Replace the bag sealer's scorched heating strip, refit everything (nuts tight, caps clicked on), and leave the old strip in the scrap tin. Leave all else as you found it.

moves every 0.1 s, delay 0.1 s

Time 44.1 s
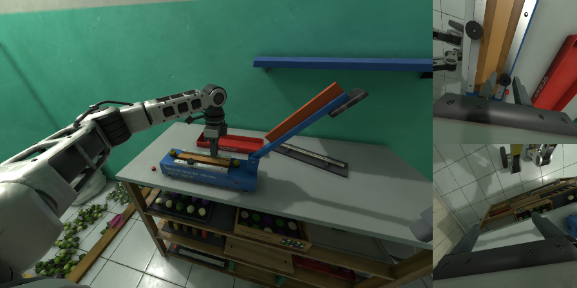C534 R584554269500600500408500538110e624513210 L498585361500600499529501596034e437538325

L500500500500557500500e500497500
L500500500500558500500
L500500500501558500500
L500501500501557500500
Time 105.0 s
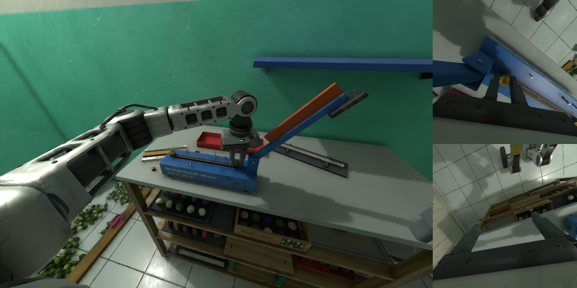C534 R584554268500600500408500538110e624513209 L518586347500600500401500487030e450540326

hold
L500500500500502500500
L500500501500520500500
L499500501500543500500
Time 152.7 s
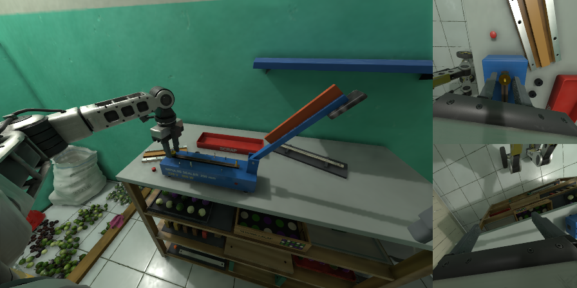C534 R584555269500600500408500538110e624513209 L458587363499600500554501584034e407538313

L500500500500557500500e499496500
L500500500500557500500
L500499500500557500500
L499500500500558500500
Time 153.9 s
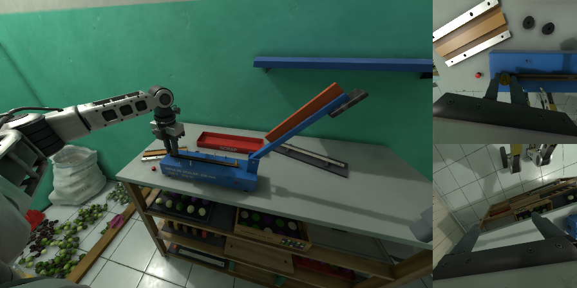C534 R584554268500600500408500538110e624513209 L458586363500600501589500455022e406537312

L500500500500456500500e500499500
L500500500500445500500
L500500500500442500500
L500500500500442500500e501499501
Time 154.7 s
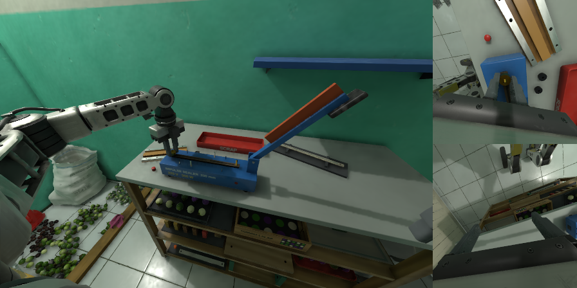C534 R584554268500600500408500538110e624513209 L458586363499600500552500585022e406537313

L500500500500442500500e500499500
L500500500500443500500
L500500500500443500500
L500500500500443500500
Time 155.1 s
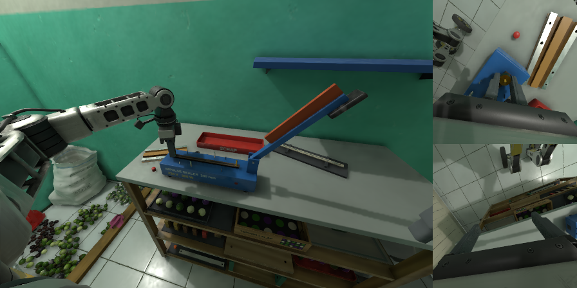C534 R584554269500600500408500538110e624513209 L458586363500600499471500596022e407538313

L500500500500443500500e499497500
L501500499500442500500
L501500499500442500500
L501500499500443500500
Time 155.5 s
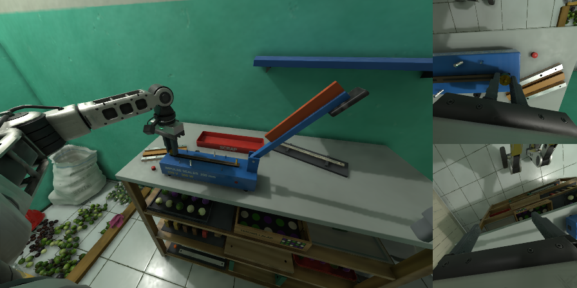C534 R584553268500600500408500538110e624513209 L458585363500600499409500541022e406536313

L501500499500443500500
L501500500500443500500
L501500500500443500500e500499500
L501500500500443500500
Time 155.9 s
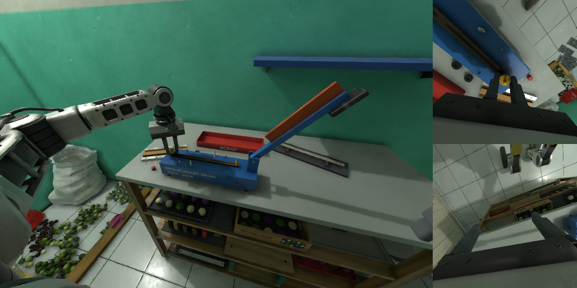C534 R584553268500600500408500538110e624513210 L458585363501600500409500459022e406537313

L501500500500442500500
L501500500500442500500
L501500500500443500500
L501500500500443500500e500499500
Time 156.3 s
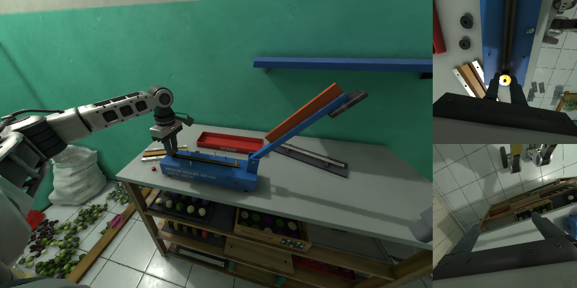C534 R584554268500600500408500538110e624513209 L458586363501600500470500405022e406538312

L501500500500447500500
L501500500500466500500
L501500500500487500500
hold
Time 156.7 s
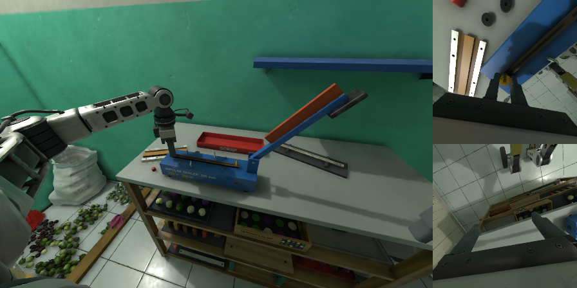C534 R584554269500600500408500538110e624513209 L458586363500600501531500405022e406538312

hold
L501500500500500500512
hold
hold
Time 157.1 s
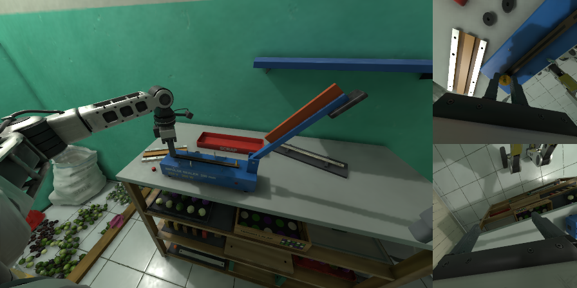C534 R584554268500600500408500538110e624513209 L458586363500600501532500405034e406539312

hold
L499500500500505500500
L499500500500524500500
L500500500500545500500
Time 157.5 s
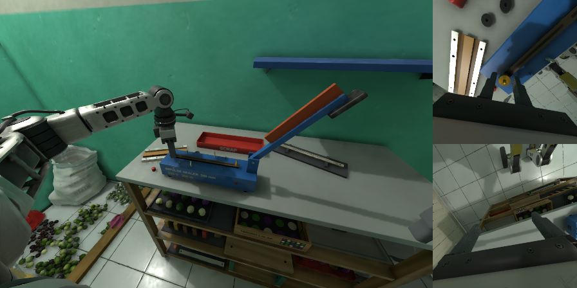C534 R584554268500600500408500538110e624513209 L458586363500600501525500403034e406539312

L500500500500555500500e499496500
L500500500500557500500
L500499500500557500500
L500500500500557500500
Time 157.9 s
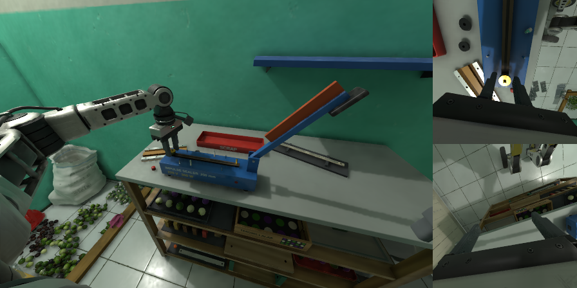C534 R584553268500600500408500538110e623513210 L458585363501600500448501414034e406537312

L500500500500557500500
L500500500500557500500
L500500500500558500500e501496501
L500500500500558500500
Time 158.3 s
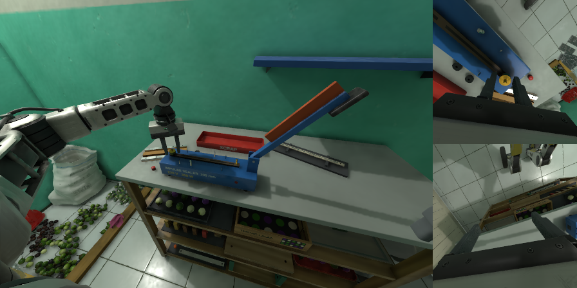C534 R584553268500600500408500538110e623513210 L458585363501600500402501482034e406537312

L500500500500557500500
L500501500500557500500
L500500500500557500500
L500500500500557500500
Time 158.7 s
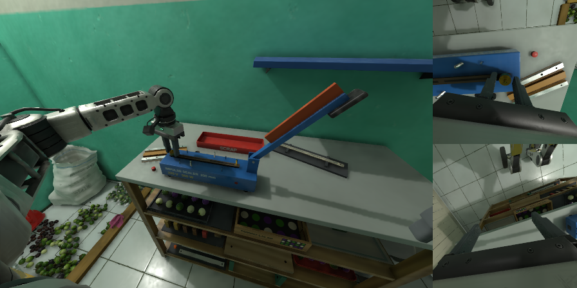C534 R584554268500600500408500538110e624513209 L458586363500600499421501562034e406537313

L500500500500558500500e500498500
L500500500500558500500
L500500500500557500500
L500500500500557500500
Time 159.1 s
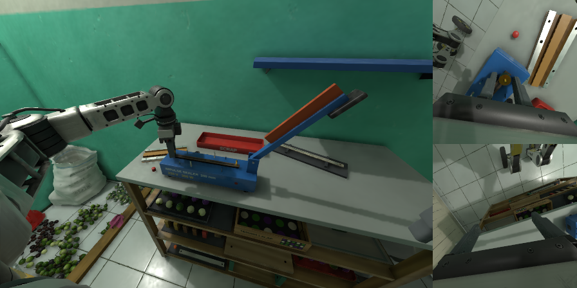C534 R584554269500600500408500538110e624513210 L458586363500600499494501600034e407537313

L500500500501557500500
L500500500501557500500e498496499
L500500500500557500500
L500499500500558500500
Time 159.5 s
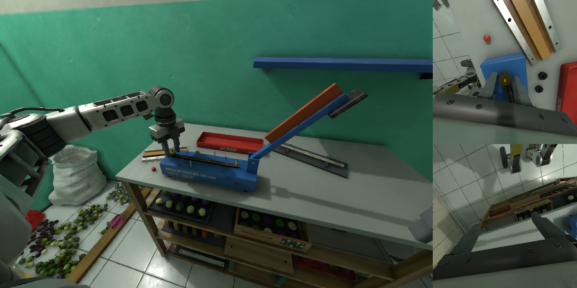C534 R584554268500600500408500538110e624513209 L458586363500600500571500571034e406537313

L500500500500558500500
L500500500500557500500
L500500500500557500500
L500500500500553500500e499496500
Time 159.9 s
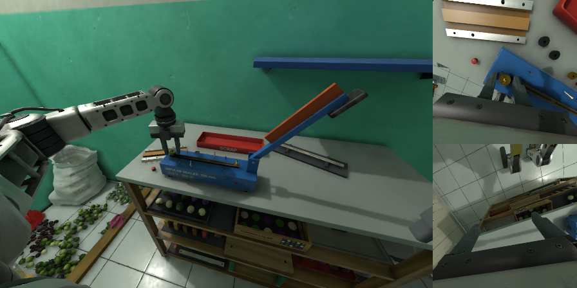C534 R584554268500600500408500538110e624513209 L458586363500600500600500494034e406537312

L500500500500534500500
L500500501500513500466
L500500500
hold
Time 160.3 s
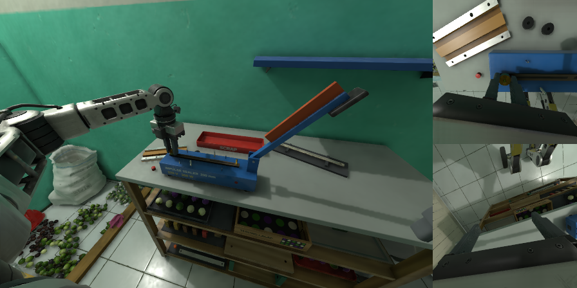C534 R584553268500600500408500538110e624513210 L458585363500600500589500454022e406535313

hold
L500500499500496500500
L500500499500476500500
L500500499500455500500
L500500499500444500500
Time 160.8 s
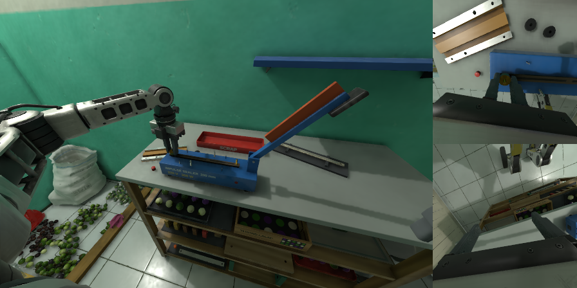C534 R584553268500600500408500538110e624513209 L458585363500600501594500467022e406536312

L500500499500442500500
L501500499500442500500
L501500499500442500500e500498500
L501500499500442500500
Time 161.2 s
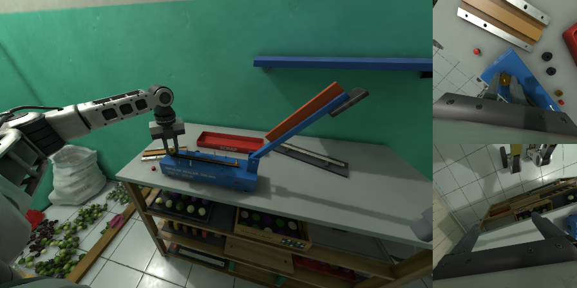C534 R584553268500600500408500538110e624513209 L458585363499600500588500547022e406537312

L501500499500442500500
L501500499500442500500
L501500499500442500500
L501500499500442500500
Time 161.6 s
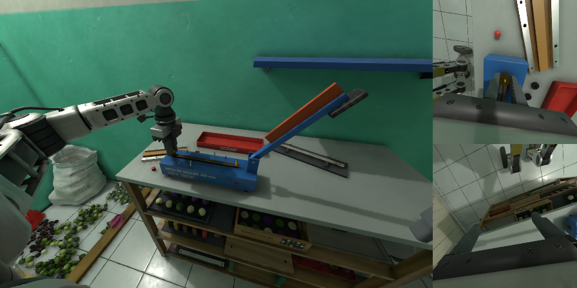C534 R584554268500600500408500538110e624513209 L458585363499600500524500597022e406537313

L501500500500441500500e500499500
L501500500500441500500
L501500500500442500500
L501500500500443500500
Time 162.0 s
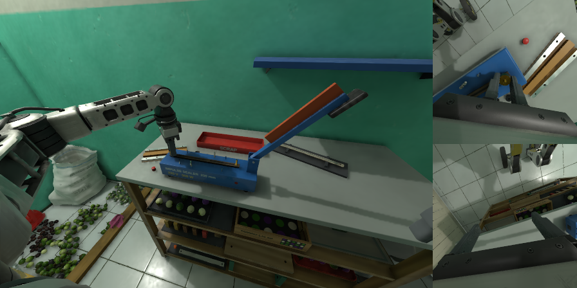C534 R584554269500600500408500538110e624513210 L458585363500600500442500581022e407537313

L501500500500443500500e500500500
L501500500500443500500
L501500500500443500500
L501500500500443500500e499500499
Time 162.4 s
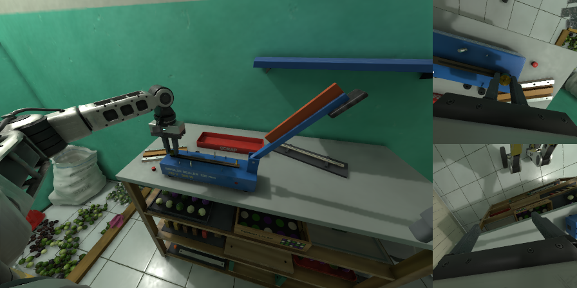C534 R584554268500600500408500538110e624513210 L458585363500600499401500511022e407538313

L501500500500442500500
L501500500500442500500
L500500500500443500500e498498499
L500500500500443500500
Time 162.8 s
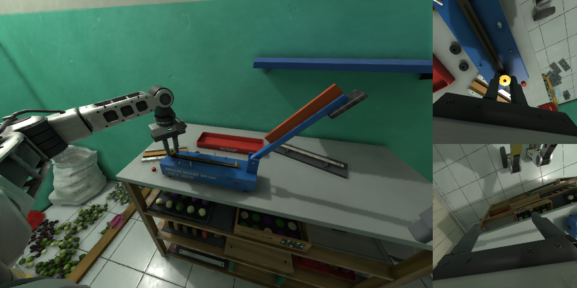C534 R584554269500600500408500538110e624513209 L458586363500600500426500432022e406539313

L500500500500443500500
L500500500500442500500
L500500500500446500500
L500500500500466500500
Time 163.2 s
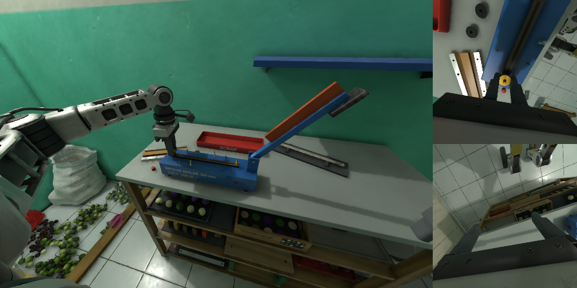C534 R584553268500600500408500538110e624513210 L458585363501600500501500400022e406537312

hold
L500500500500498500500
hold
L500500500500500500512
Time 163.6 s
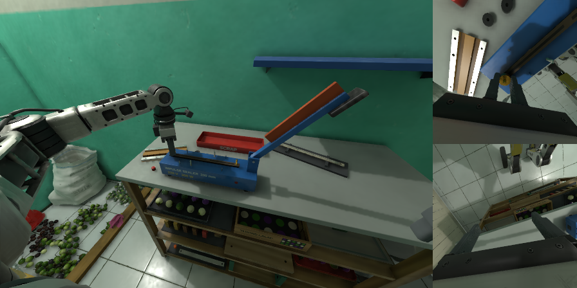C534 R584553268500600500408500538110e624513210 L458585363501600500531500405022e406538312

hold
hold
hold
L500500500500504500500
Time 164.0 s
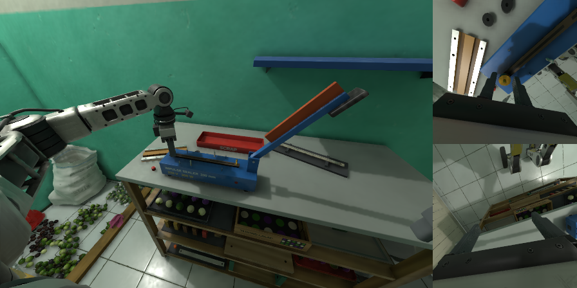C534 R584553268500600500408500538110e624513210 L458585363501600500531500405034e406538312

L500500500500523500500
L500500500500544500500e500498500
L500500500500555500500
L500500500500557500500
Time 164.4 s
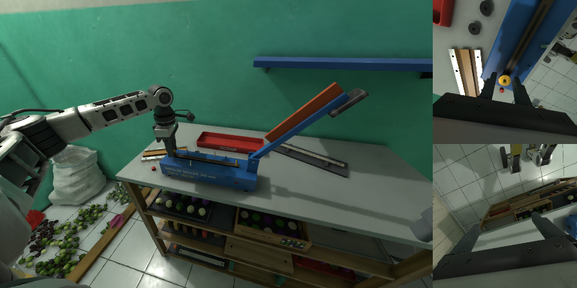C534 R584554269500600500408500538110e624513210 L458585363501600500488500401034e406538312

L500501500500557500500
L500500500500558500500e500498500
L500500500500558500500
L500500500500557500500
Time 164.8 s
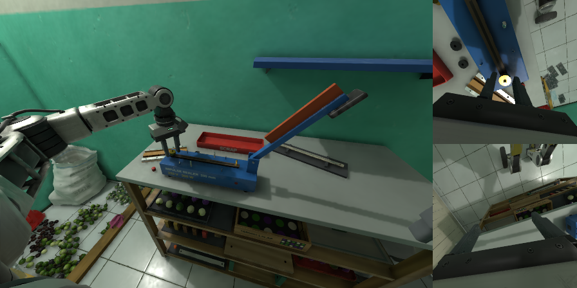C534 R584554269500600500408500538110e624513209 L458586363500600500418500443034e406538313

L500500500500557500500
L500500500500557500500e499496500
L500500499500557500500
L500499500500557500500
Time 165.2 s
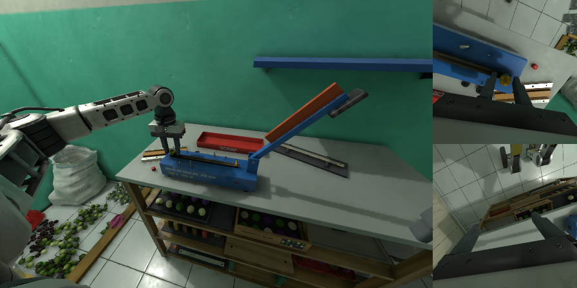C534 R584554268500600500408500538110e624512209 L458585363500600499403500524034e406537313

L500500500500558500500
L500501500500558500500
L500500500500557500500
L500500500500557500500e500497500
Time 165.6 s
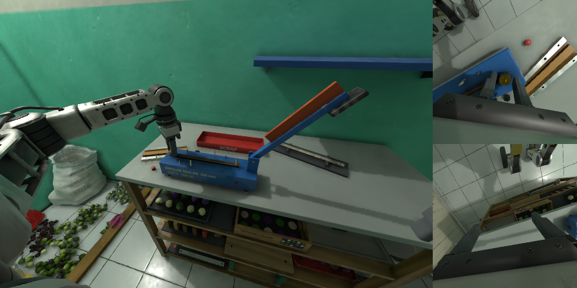C534 R584553268500600500408500538110e624513210 L458585363500600499454500589034e406537313

L500500500500557500500
L500500500500558500500
L500500500500558500500
L500500500500557500500
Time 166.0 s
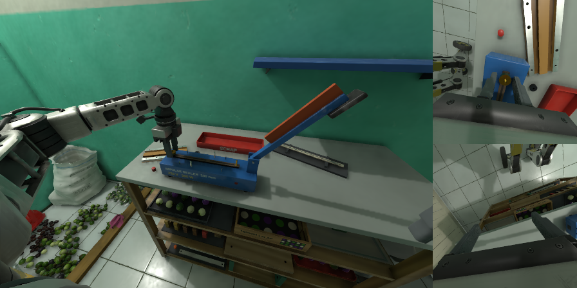C534 R584554269500600500408500538110e624513209 L458586363499600500536501593034e406537313

L500500500500557500500
L500500500500557500500e498496499
L500500500500557500500
L500499500500557500500
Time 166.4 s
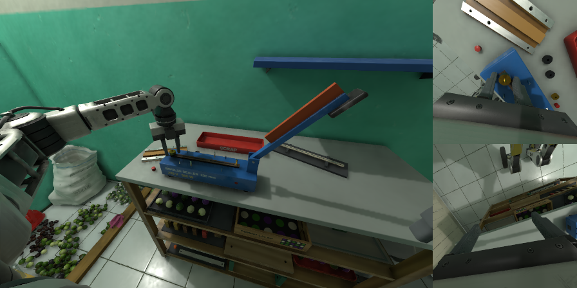C534 R584554268500600500408500538110e624513209 L458585363499600500593501536034e406536313

L500500500500558500500
L500500501500554500500
L500500501500534500500
L500500500500512500466
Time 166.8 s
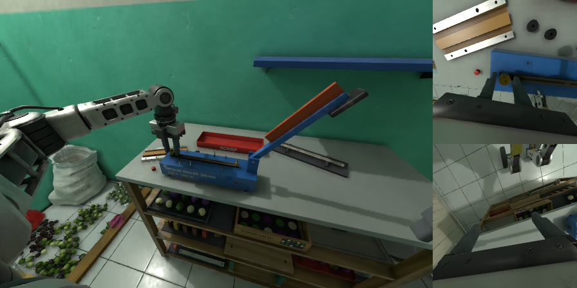C534 R584554268500600500408500538110e624513210 L458585363499600500591501459034e406536313

hold
hold
L500500500500500499500
L500500500500496499500
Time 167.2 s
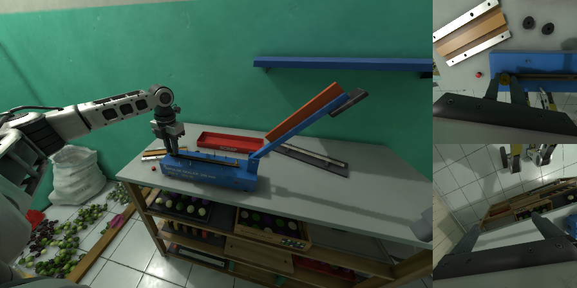C534 R584554268500600500408500538110e624513209 L458585363499600500589501455022e406537313

L500500500500476500500
L500500500500455500500e500498500
L500500500500445500500
L500500500500443500500
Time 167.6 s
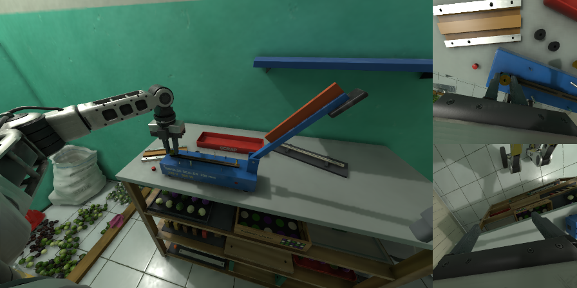C534 R584554269500600500408500538110e624513210 L458585363500600500600500497022e406537312

L500500500500443500500
L501500500500443500500e500499500
L501500499500443500500
L501500499500443500500
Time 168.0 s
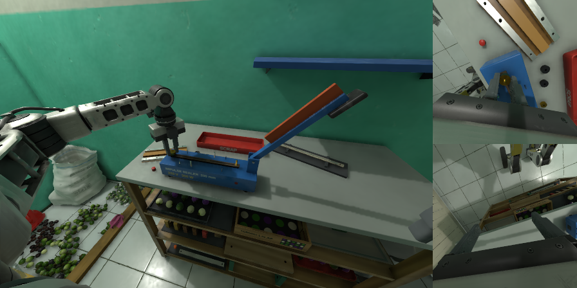C534 R584554268500600500408500538110e624513209 L458585363499600500569500573022e406537313

L501500499500443500500
L501500500500442500500
L501500500500442500500e500499500
L501500500500443500500
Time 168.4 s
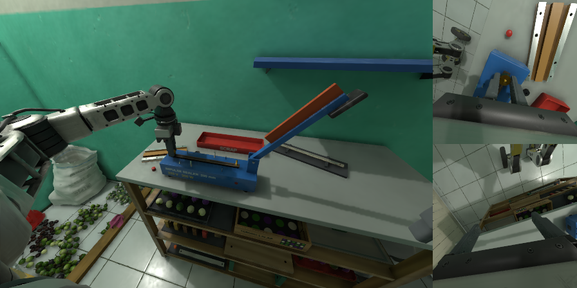C534 R584554268500600500408500538110e624513209 L458585363499600500491500600022e407538313

L501500500500443500500
L501500500500443500500
L501500500500443500500e500499500
L501500500500443500500
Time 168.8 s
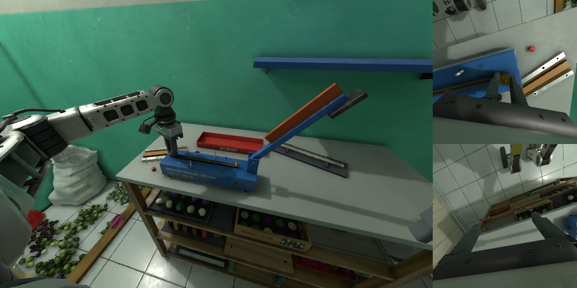C534 R584554268500600500408500538110e624513209 L458586363500600499420500560022e407538313

L501500500500442500500
L501500500500442500500
L501500500500443500500e499498500
L501500500500443500500
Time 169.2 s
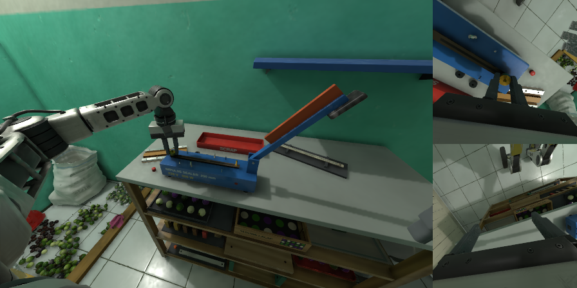C534 R584554268500600500408500538110e624513209 L458586363500600499402500479022e407538313

L501500500500443500500
L501500500500443500500
L501500500500443500500
L500499500500442500500
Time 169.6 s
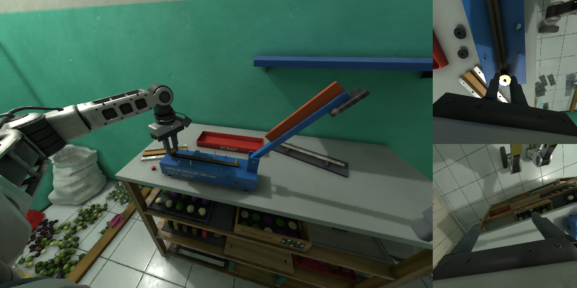C534 R584553268500600500408500538110e624513210 L458584363500600500450500413022e406537313

L500498500500442500500e499498499
L500498500500446500500
L500499500501466500500
L500500500
